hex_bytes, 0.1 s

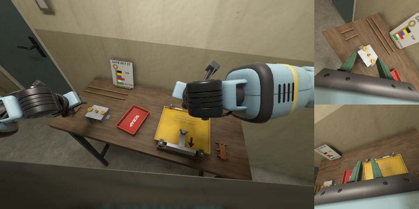R 109 320 338, 6 65 76, 95 19 -23, 26. L -352 412 356, -15 77 62, 87 -20 45, 60. Base. Camera 1421, 0 75 66, 100 0 0

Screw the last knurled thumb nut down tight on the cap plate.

done
